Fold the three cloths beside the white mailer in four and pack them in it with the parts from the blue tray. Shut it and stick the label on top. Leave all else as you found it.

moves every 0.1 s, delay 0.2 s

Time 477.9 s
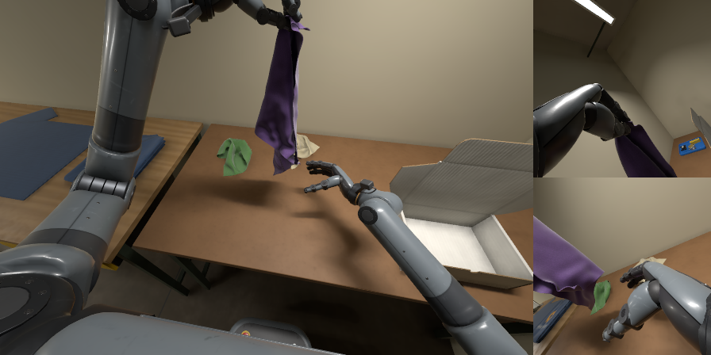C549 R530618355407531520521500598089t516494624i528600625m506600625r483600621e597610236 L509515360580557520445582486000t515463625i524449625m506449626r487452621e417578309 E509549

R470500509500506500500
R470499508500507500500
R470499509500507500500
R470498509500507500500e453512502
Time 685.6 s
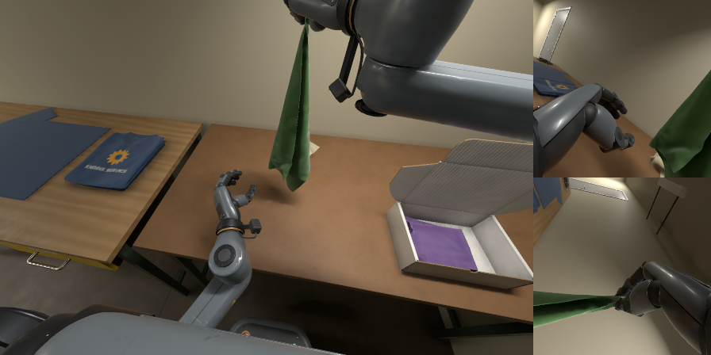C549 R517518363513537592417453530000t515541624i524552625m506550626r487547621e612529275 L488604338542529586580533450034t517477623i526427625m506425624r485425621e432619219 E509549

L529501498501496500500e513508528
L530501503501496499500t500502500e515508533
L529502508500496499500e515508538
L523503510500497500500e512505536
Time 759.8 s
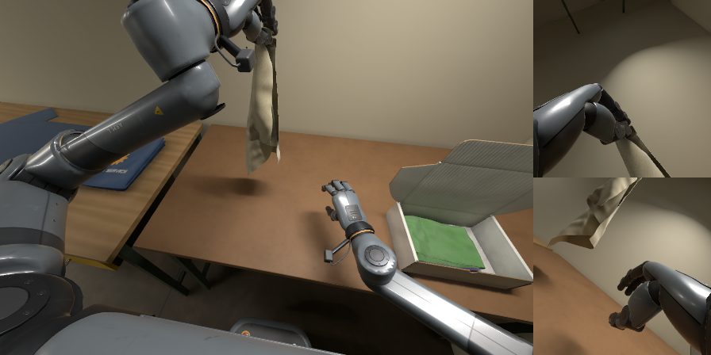C549 R547623336491571570491429570045t517516624i526577625m506578625r485578621e616591225 L500521366541558571471582450000t516466624i524451624m506448627r487452621e399564302 E509549

hold
hold
hold
hold
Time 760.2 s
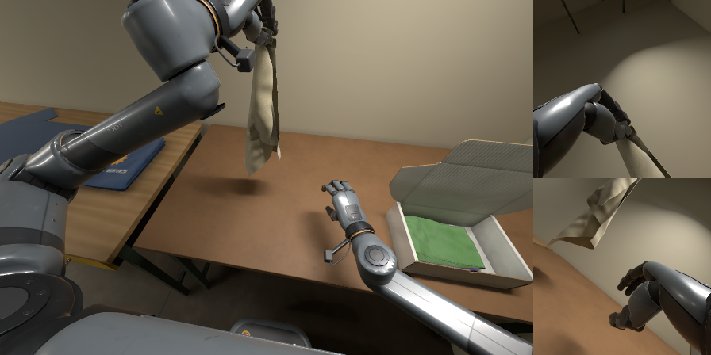C549 R547623336491571570491429570045t517516624i526577625m506578625r485578621e616591225 L500521366541558571471582450000t516466624i524451624m506448627r487452621e399564302 E509549

hold
hold
hold
Rt500501500i500499500m500499500e501499502
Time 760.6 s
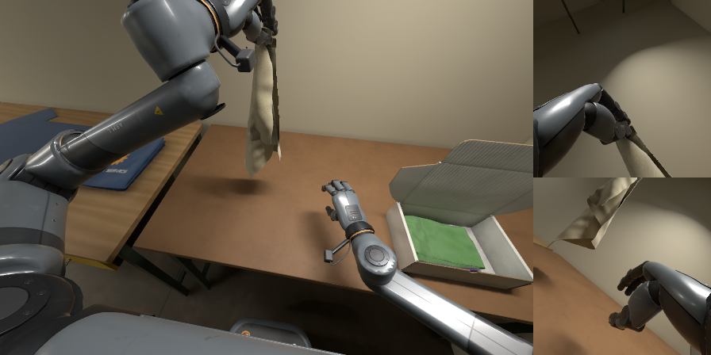C549 R547623336491571570491429570045t517516624i526577625m506578625r485578621e616591225 L500521366541558571471582450000t516466624i524451624m506448627r487452621e399564302 E509549

R496498500501502503500t500505500i500495500m500495500r500495500
R491495501502505507500i499494500
R485492502504508511500t500505500m500495500r500495500
R481490502505510513500t500505499i500497499m500499499
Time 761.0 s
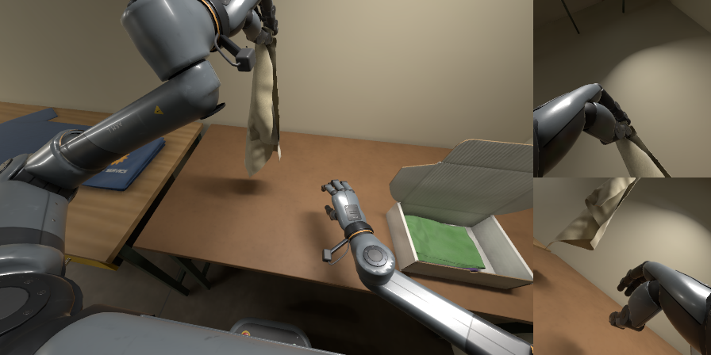C549 R545621337490569571497428570038t517519624i526573625m506574625r485574621e614594225 L500521366541558571471582450000t516466624i524451624m506448627r487452621e399564302 E509549

R480489503505511514500t500501500i500499500m500499500e474529505
R480489503505511515500m500499500
R481489504505511515500i500501500
R481489504504511515500
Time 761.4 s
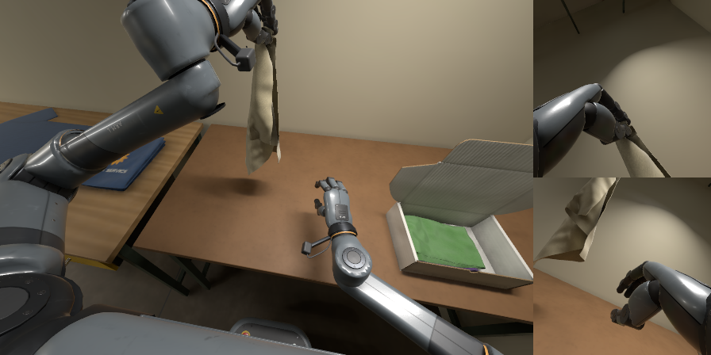C549 R535616338488561579527426561033t517522624i526571625m506572624r485572621e603606226 L500521366541558571471582450000t516466624i524451624m506448627r487452621e400564302 E509549

R481489504505511515500 L500500499
R481489504505511515500
R482489504505511514500
R482489505505510514500
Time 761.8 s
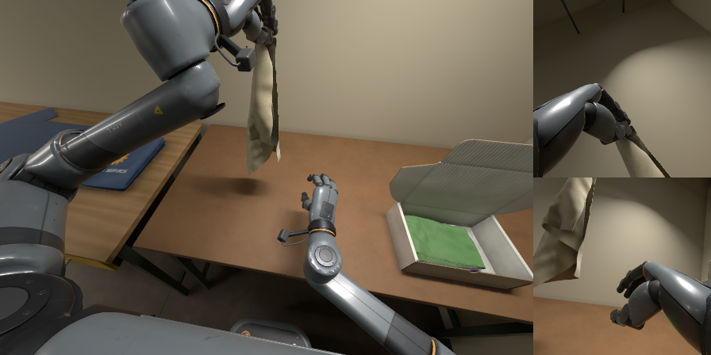C549 R528612340489553584549430551033t517522624i526572624m506571624r485572621e588617229 L500521366541558571471582450000t516466624i524451624m506448627r487452621e399564302 E509549

R482490506505510515500
R483490506505509516500e468509514
R484490507505508516500
R485490510505507516500e476502520
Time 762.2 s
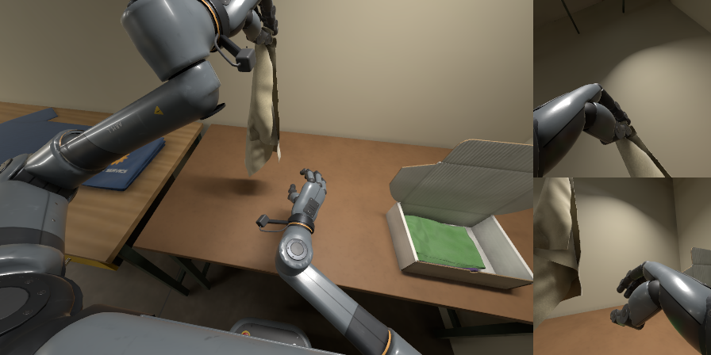C549 R521607343491545589571440537033t517522624i526572624m506571624r485572621e572622234 L500521366541558571471582450000t516466624i524451624m506448627r487452621e400564302 E509549

R486489512506507516500e479499526
R486490513506507516500e476499523
R486491514506507517500e471499519
R487490515506507516500
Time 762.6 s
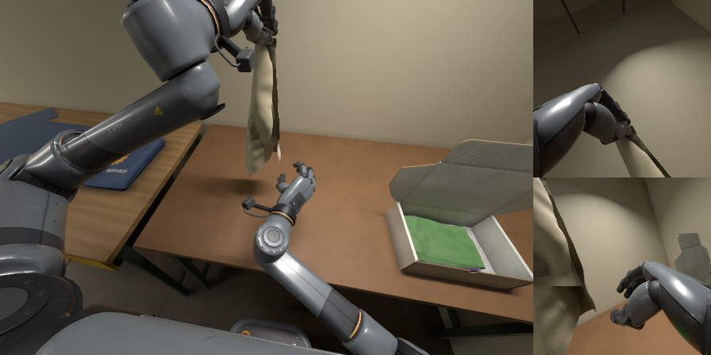C549 R514602348491533594589459523033t517522624i526572624m506571624r485572621e562623243 L500521366541558571471582450000t516466624i524451624m506448627r487452621e399564302 E509549

R490492512504506513500
R493494509503504509500
R496497504501502505500
hold
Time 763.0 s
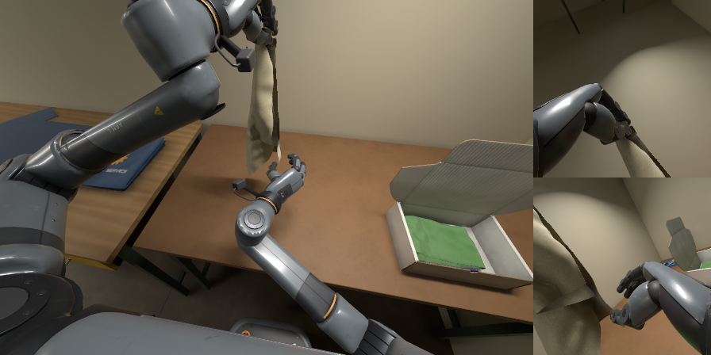C549 R510598353494526596596474513033t517522624i526572624m506571624r485572621e551621248 L500521366541558571471582450000t516466624i524451624m506448627r487452621e400564302 E509549

R501500500500500500500
hold
R500500500
hold
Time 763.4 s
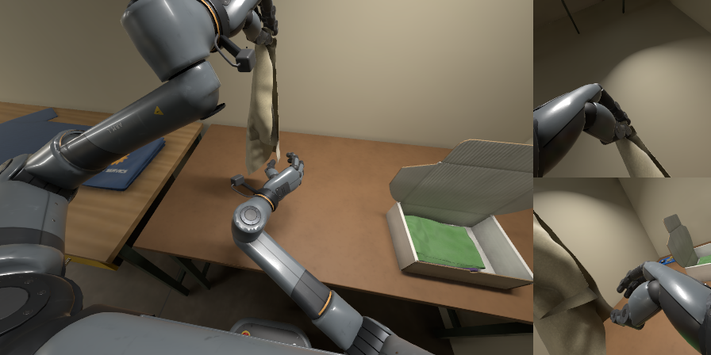C549 R510598354494526596596475513033t517522624i526572624m506571624r485572621e550621249 L500521366541558571471582450000t516466624i524451624m506448627r487452621e399564302 E509549

hold
hold
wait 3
R500501504
R499502509
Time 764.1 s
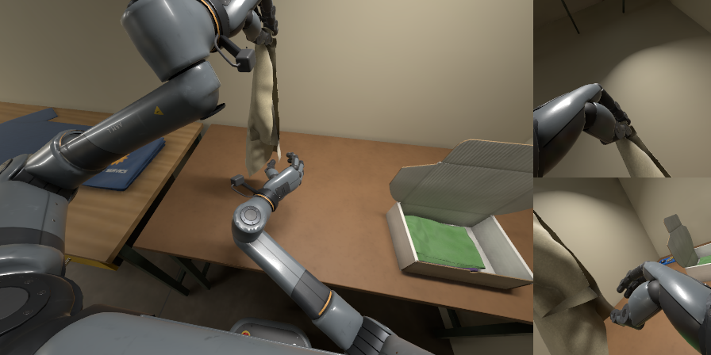C549 R510598354494526596596475513033t517522624i526572624m506571624r485572621e550621249 L500521366541558571471582450000t516466624i524451624m506448627r487452621e400564302 E509549

R499503514
R499505516e503495516
R498505518e507493521
R498504518e504494518
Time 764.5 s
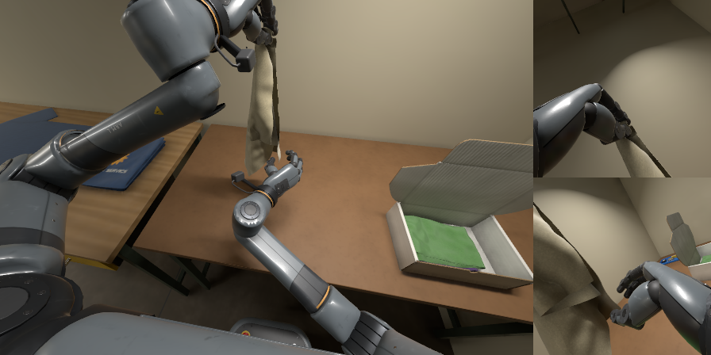C549 R509600359494526596596475513033t517522624i526572624m506571624r485572621e550620253 L500521366541558571471582450000t516466624i524451624m506448627r487452621e400564302 E509549

R499503515500499500500e500496511
R499502510
R499502505
hold
